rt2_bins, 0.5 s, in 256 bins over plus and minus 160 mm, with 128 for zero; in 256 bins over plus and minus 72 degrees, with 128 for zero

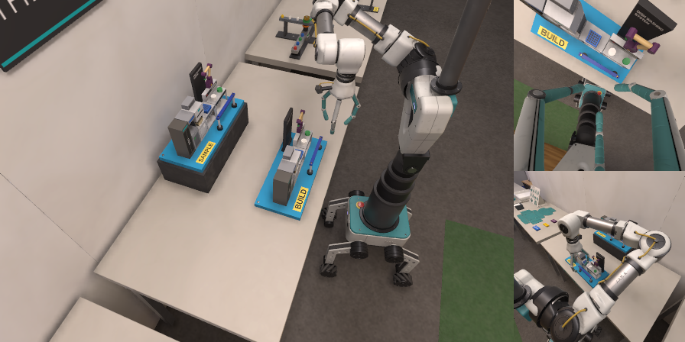R 322 20 221, 0 0 -100, -22 -97 0, 68, tips 0 -40 199, 35 20 199, -35 20 200. Base. Camera 454 907 1084, 11 -59 -80, -99 -14 -3

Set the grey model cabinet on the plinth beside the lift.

1 128 128 128 128 128 128 157 128 128 128 128 128 128 128 128 128 128 128 128
